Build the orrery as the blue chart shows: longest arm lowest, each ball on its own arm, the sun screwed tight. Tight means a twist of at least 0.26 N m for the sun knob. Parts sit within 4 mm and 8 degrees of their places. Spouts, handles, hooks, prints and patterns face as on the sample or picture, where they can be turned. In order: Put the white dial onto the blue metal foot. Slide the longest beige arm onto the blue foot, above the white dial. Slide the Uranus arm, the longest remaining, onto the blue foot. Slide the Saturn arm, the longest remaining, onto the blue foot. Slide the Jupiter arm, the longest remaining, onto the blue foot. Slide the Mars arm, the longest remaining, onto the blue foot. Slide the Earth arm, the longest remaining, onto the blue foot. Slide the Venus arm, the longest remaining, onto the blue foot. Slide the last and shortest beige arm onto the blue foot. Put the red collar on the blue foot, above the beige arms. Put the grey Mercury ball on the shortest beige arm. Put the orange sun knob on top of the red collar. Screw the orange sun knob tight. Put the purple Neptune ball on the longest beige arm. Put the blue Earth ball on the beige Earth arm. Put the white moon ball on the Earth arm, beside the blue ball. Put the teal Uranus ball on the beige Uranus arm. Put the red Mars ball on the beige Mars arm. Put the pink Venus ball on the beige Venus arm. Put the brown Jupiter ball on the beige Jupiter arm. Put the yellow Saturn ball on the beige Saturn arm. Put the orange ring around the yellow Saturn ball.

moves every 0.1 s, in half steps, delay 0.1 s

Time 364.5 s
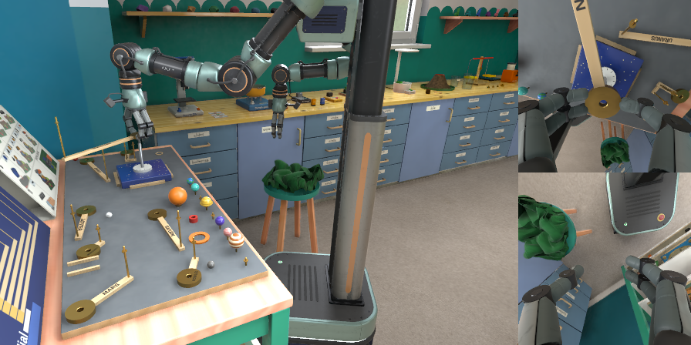C523 R522606612500600503478503403059t500461646i512538646m488538646e600532605 L410582511500600500432500573039t500528630i512472631m488472630e488534500

L503520499
L503530499
L501542498
L501556498
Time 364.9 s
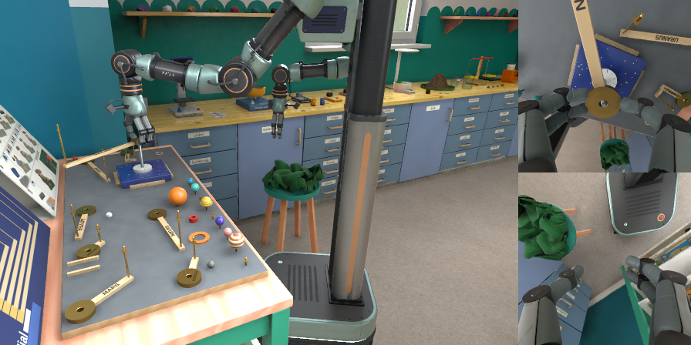C523 R522606612500600503478503403059t500461646i512538646m488538646e600532605 L410587512500600500431500573039t500528630i512472631m488472630e488534500

L501562498
L501560498
L501554498
L501536498
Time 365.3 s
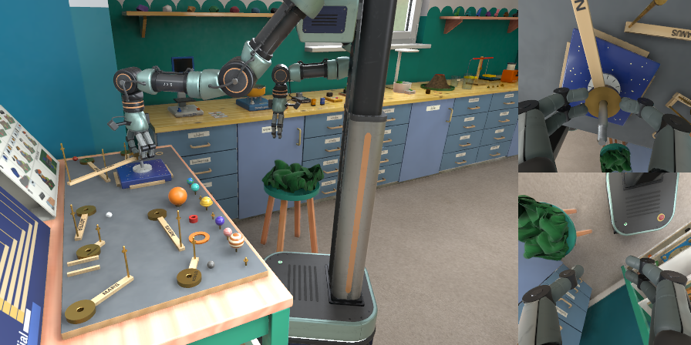C523 R522606612500600503477503403059t500461646i512538646m488538646e600532605 L410599512501600500432501573039t500528630i512472631m488472630e488534499

L503520499
L503506499
hold
hold
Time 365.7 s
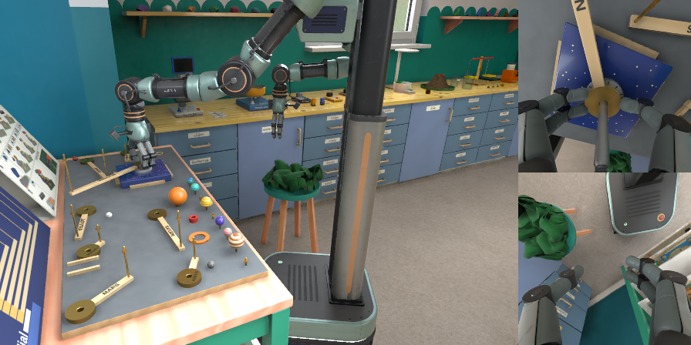C523 R522606612500600503478503403059t500461646i512538646m488538646e600532605 L410605512500600500431500573039t500528630i512472631m488472630e487534499

L503500499t500491497i500507498m500507498
Lt500500499i500501500m500501500
Lt500502500i500499500m500499500
Lt500503500i500497500m500497500
Lt500502500i500497500m500497500
